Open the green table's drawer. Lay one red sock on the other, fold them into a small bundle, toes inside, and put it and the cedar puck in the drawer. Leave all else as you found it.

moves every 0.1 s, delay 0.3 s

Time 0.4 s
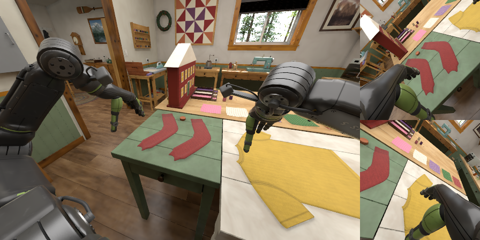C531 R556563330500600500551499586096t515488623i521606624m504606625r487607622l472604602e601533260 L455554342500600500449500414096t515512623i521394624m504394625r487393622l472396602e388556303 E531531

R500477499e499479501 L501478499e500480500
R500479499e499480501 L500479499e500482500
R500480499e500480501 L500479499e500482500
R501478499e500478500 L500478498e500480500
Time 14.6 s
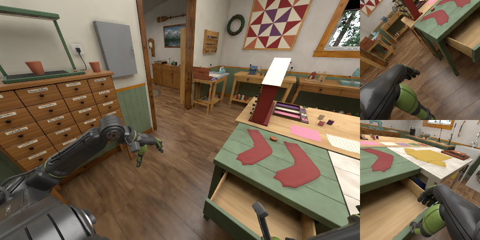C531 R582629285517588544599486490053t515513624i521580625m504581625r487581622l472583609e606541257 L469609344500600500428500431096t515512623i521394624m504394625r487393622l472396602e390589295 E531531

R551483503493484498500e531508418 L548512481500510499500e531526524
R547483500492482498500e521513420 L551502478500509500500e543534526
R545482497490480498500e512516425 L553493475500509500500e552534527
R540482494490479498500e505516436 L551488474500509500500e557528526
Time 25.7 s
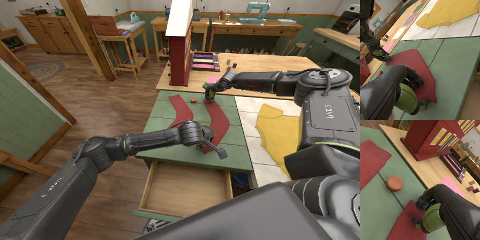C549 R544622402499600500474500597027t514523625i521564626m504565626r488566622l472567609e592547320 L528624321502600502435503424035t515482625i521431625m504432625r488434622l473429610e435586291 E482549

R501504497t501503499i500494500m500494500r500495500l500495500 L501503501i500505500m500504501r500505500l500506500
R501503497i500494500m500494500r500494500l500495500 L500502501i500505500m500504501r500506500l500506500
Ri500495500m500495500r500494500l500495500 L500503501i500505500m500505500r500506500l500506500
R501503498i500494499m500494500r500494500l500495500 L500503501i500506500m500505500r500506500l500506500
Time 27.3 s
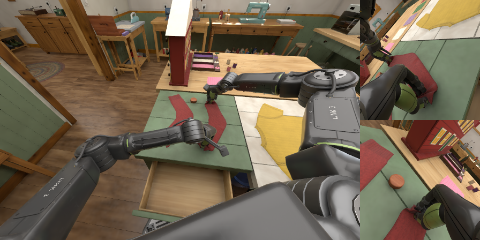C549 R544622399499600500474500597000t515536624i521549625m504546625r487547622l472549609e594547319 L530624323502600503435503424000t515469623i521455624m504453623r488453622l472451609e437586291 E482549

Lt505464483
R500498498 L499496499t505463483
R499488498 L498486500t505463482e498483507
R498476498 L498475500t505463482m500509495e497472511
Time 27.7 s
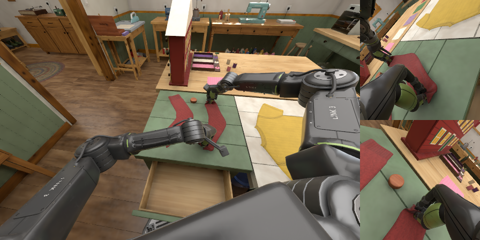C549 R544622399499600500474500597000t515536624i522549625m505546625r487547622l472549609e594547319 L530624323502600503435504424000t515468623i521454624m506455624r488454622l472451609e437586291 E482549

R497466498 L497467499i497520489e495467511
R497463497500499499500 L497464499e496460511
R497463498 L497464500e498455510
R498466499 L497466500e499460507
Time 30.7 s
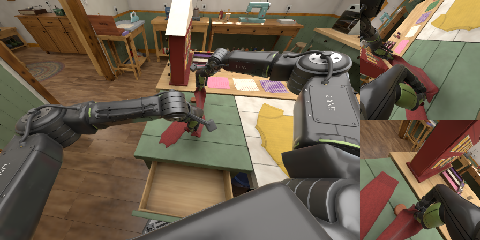C549 R520601403501600500465501594000t515536624i522549625m505547625r487547622l472549609e579539325 L509603329501600501444501417000t515466623i521453625m505455625r488454622l472451609e419559293 E482549

R467518504 L478519502e483509491
R475521502500499500500 L482520500
R480522500 L485519500
R482522499 L485519500
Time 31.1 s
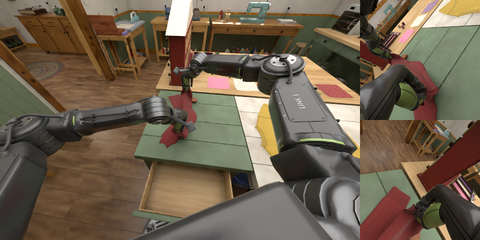C549 R504607407500600500460500592000t515536624i522549625m505547625r487547622l472549609e567543329 L498610332500600500448500415000t515466623i521453625m505455625r488454622l472451609e412561290 E482549

R484521500 L486517500
R485518500501500500500 L487515500
R491511499 L492510500
hold
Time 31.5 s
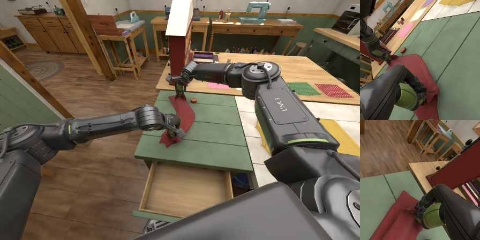C549 R495618408500600500459500591000t515536624i522549625m505546625r487547622l472549609e556550331 L491620332500600500448500415000t515466623i521453625m505455625r488454622l472451609e405567285 E482549

hold
hold
hold
hold
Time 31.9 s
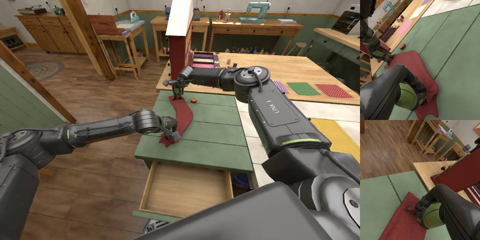C549 R492621408500600500460500591000t515536624i522549625m505546625r487547622l472549609e553552332 L489623332500600500448500415000t515466623i521453625m505455625r488454622l472451609e404568284 E482549

hold
R498498499t504531485i497482491m500494496r499503501l499503501 L498498498t504469486i498516492m500505496r499496501l499497501
R497498500t501508496i499504500m499513501r499515502l496515503 L497498497501500499500t501491497i500494501m498486502r498482502l496485503
R496497500499500500500t500480501i500529502m499534501r498530501l498533501 L496498497t500519501i500469502m498465502r499464502l498468502
R496497501t500468501i500536500m500536501r500536500l500532499 L496498498501500499500t500531501i500465501m499462502r498464499l502470500
R497497501t500466502i499528499r501524498 L497498498t499533501m500475499r501478497l503481498
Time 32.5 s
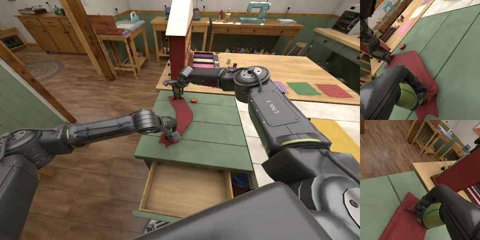C549 R492621408500600500460500591000t515537623i522550625m504547625r487549623l471551610e553552332 L488622332500600500448500415000t515465623i521452625m505454625r487451623l471449610e404568284 E482549

R497498500t500482500i499516498m500513499r502513498l502512498 L497498497501500499500t500517500i500484498m500487498r502491497l502489497
R497497500499500500500t500494500i500506499m500506499l503506498 L496498497t500505500r502496499l501492498
R496498500l502504499 L496498498502500500500l501493498
R497500501t500501500 L497501498
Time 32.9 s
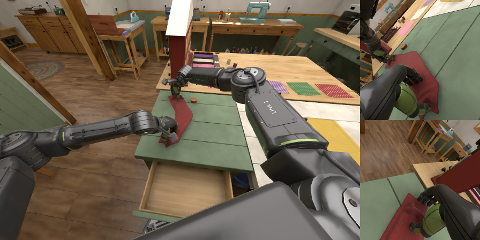C549 R491620409500600499460501591062t515507625i521584626m504584626r487585623l470585610e551553332 L487622332502600502448502415062t515493624i521417626m504416626r486414622l471417611e402569283 E482549

R498503500500501499500 L498504498
R499505499 L499506498500499499500
R499507498500500500500 L499506499
L499504499
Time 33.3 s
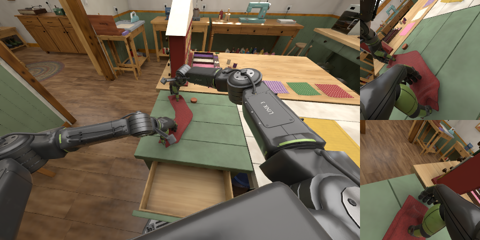C549 R489621410501600498460502592068t515505624i521588625m504588625r488588622l472591609e548554332 L486623331502600503448504415069t515495624i521412625m504411625r487411622l472410609e400570281 E482549

L500502499
hold
hold
Rt500505500i500494500m500495501r500495500l500495501 Lt500494500i500506500m500505500r500505500l500505500
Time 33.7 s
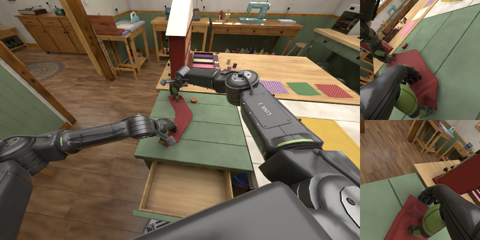C549 R489622410501600498460502592068t515505624i521588625m504588625r488588622l472591609e547555332 L486624331503600504449505414069t515495624i521411625m504411625r487411622l472410609e400571281 E482549

R501502498
Rt500505500i500495500m500495500r500495500l500496500 L500502500i500506500m500505500r500505500l500504500
R502503497t500505500i500495500m500495500r500495500l500497499 L501502501t500495500i500506500m500505500r500505500l500505500
R502503496t500505500i500495500m500495500r500495500l500497500 Lt500495500m500505500r500505500l500505500
Rt500505500i500495500m500495500r500495500l500496500 L500502500t500495500i500505500m500505500r500505500l500505500
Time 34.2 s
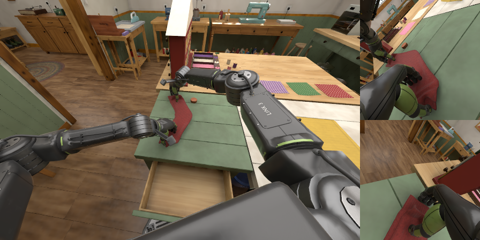C549 R489622410500600498460502592063t515507624i521583625m504586625r488584622l472586610e547555332 L486624331503600504449505414063t515493624i521415625m504414625r487415622l473415609e400571281 E482549

R501503497t500506500i500495500m500495500r500495500l500495500 L500502500t500495500i500505500m500505500r500505500l500505500
R501503497i500495500m500495500r500495500 L501503500t500495500i500505500r500505500l500505500
R502502496t500506500i500495500m500495500r500495500l500496500 L501504501t500495500i500505500m500504500r500505500l500505500
Rt500506500i500495500m500495500r500495500l500495500 Lt500495500i500505500m500504500r500505500l500505500
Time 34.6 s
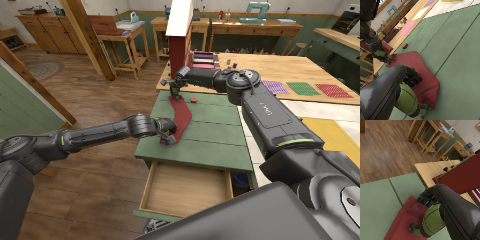C549 R489622409500600498460502592054t515510624i521577625m504580625r488577622l472580609e548555332 L486624332503600504449505414054t515489624i521420625m504420625r487422622l473421609e401571282 E482549

Rt500506500i500495500m500495500r500494500l500495500 L500504500i500505500m500504500r500505500l500505500
R501503498t500506500i500495500m500495500r500494500l500495500 L500504500t500494500i500505500m500504500r500505500l500505500
R501503497i500495500m500495500r500494500l500495500 L500504500t500494500i500505500m500504501r500505500l500505500
R502502497t500506500i500495500m500495500r500494500l500495500 L501505500t500494500i500505500m500504501r500505500l500505500
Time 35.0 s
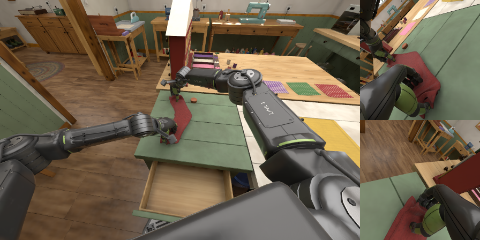C549 R490622408501600498460502592045t515513624i521571625m504574625r488571622l472574609e549554332 L487624333503600504449505414049t515487624i521424625m504424625r487428622l472428609e401571282 E482549

Rt501506500i500495500m500495500r500494500l500495500 Lt500494500i500501500m500505500r500505500l500505500
R502503498t501506500i500495500m500495500r500494500l500495500 L500505499t500494500i500499500m500505500r500505500l500505500
Rt500507500i500495500m500495500r500494500l500495500 L500504500t500494500m500505500r500505500l500505500
R501504498t500507500i500495500m500495500r500494500l500495500 Lt500493500m500505500r500505500l500505500
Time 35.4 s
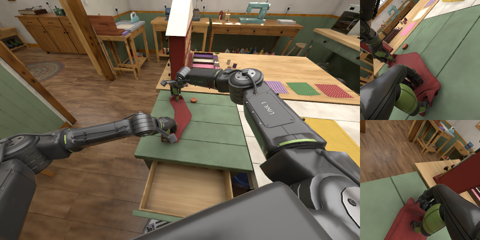C549 R490622408501600498460502592035t515516624i521565625m504567625r488563622l472568609e550554332 L487624334503600504449505414041t515483624i521427626m504427625r487435622l472434609e402571283 E482549

R501504498t500507500i500495500m500495500r500494500l500495500 L501505500t500494500m500505500r500505500l500505500
R502504497t500502500i500494500m500495500r500494500l500495500 Lt500494500m500505500r500505500l500505500
Ri500494500m500495500r500494499l500495500 L500505500t500493500m501505500r500505500l500505500
R501504498i500494500m500495500r500494499l500495500 L500505500t500493500m501501500r500505500l500505500
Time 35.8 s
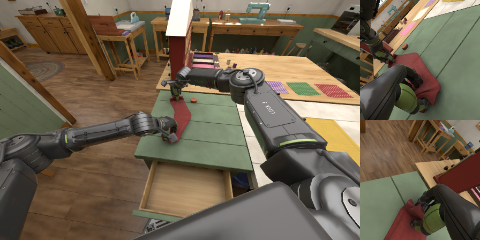C549 R490622407501600498460502592028t515518625i521560626m504562625r488557622l472563609e550554332 L487624334503600504449505414035t515478625i521427625m504431625r487440622l472440609e402571283 E482549

R501504498i500494500m500495500r500495500l501494500 L500504500t500492499r500506500l500505500
R502504497i500494499m500495500r500497500l501494500 L501504500t500492499m500499500r500506500l501505500
Ri500494499m500495500l500494500 L501504500t500492499r500506500l501504500
R502504497m500495500l500496500 L501504500t500495500
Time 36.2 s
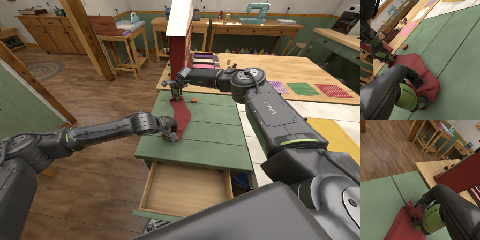C549 R490622407501600498460502592019t514520624i521553626m504555625r488549621l472556609e551553332 L488624335503600504449505414029t515474625i521427625m504433625r487446622l472446609e402571283 E482549

R502504497t501503500i500499500 L501504500t500496500
R502505497t502520496i499494497m500496497 L501504500t500496500
R502505497t504533490i498486494m501493496 L501504500t500495500
R502505497t505542482i497481489m501490494 L501504501t500495500
